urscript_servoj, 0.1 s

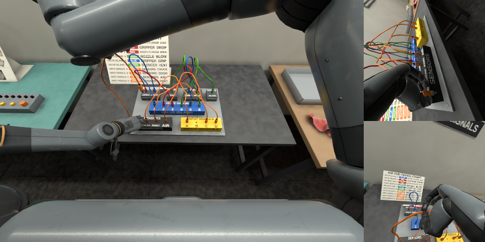R joints 118 21 -88 96 75 -80 135, 533 209 456, 16 31 -94, 90 -43 1, 0, tips 17 37 107, 24 51 109, 6 45 63, -14 42 56. L joints 54 78 -108 107 -45 -22 81, 496 246 78, 50 28 -82, -46 89 2, 23, tips 17 -27 124, 25 -66 125, 6 -66 125, -14 -66 121. Torso joints 773. Base. Head 0 57. Camera 120 0 714, 54 0 -84, 0 -100 0
servoj([2.0569, 0.3749, -1.5361, 1.6737, 1.3022, -1.4021, 2.3501]) # right
rq_move(255) # right
set_thumb([0.017, 0.037, 0.107]) # right
set_index([0.024, 0.051, 0.109]) # right
set_middle([0.006, 0.045, 0.063]) # right
set_ring([-0.014, 0.042, 0.056]) # right
servoj([0.9472, 1.3631, -1.8891, 1.8643, -0.7859, -0.3901, 1.4054]) # left
rq_move(195) # left
set_thumb([0.017, -0.027, 0.124]) # left
set_index([0.025, -0.066, 0.125]) # left
set_middle([0.006, -0.066, 0.125]) # left
set_ring([-0.014, -0.066, 0.121]) # left
set_torso([0.773])
set_base([0.000, 0.000, 0.0000])
set_head([-0.0006, 0.9994])

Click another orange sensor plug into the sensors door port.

set_thumb([0.018, 0.043, 0.105]) # right
set_index([0.023, 0.045, 0.105]) # right
set_ring([-0.013, 0.042, 0.056]) # right
servoj([0.9423, 1.3616, -1.8831, 1.8569, -0.7926, -0.3845, 1.4114]) # left
set_ring([-0.015, -0.066, 0.121]) # left
set_base([0.000, 0.000, -0.0002])
